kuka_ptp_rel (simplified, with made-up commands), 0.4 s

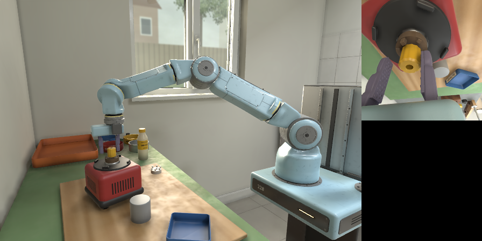R joints 35 54 24 58 -45 85 -130, 665 -274 1040, 0 0 -100, -100 -3 0, 44. Torso joints 579. Base. Camera 787 510 1277, -43 -88 -18, -90 44 -1

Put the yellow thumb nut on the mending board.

PTP_REL {A1 -3.90, A2 -1.82, A3 -7.26, A4 1.80, A5 7.05, A6 -2.20, A7 37.40}
